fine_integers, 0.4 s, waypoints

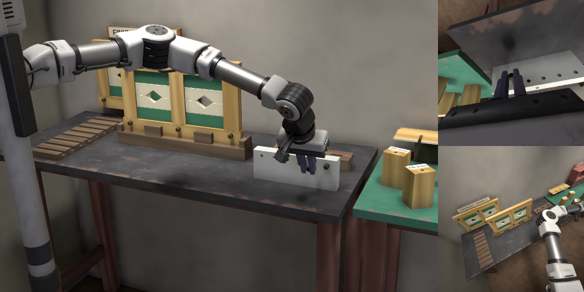R 662 -512 73, 46 -1 -89, 0 100 0, 11. Base. Camera -528 -890 630, 82 43 -37, 45 -89 -4
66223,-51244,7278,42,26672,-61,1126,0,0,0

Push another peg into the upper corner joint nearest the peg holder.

68337,-39078,16175,85,27029,-93,36,4,0,-1
